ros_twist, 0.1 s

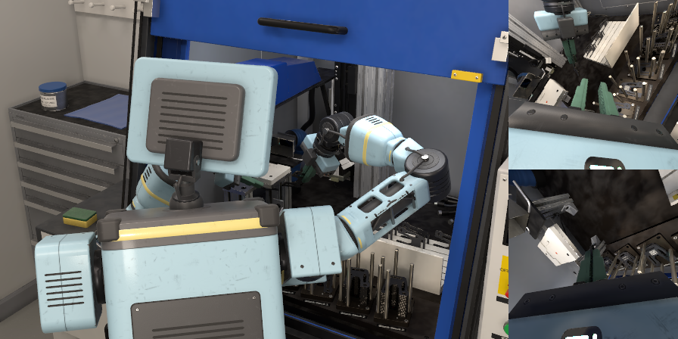R 532 -343 242, 44 31 -84, -78 -32 -53, 2. L 437 -199 292, 23 -79 -56, -77 21 -61, 21. Base. Camera -1259 38 1083, 91 -12 -41, -14 -99 -2

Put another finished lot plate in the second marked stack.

right_twist: {linear: {x: -0.068, y: 0.258, z: 0.021}, angular: {x: 0.23, y: -0.34, z: 0.61}}
right_gripper: {position: 0.000}
left_twist: {linear: {x: -0.001, y: -0.001, z: -0.005}, angular: {x: 0.02, y: 0.04, z: -0.03}}
left_gripper: {position: 0.021}
cmd_vel: {linear: {x: 0.000, y: 0.000}, angular: {z: 0.00}}
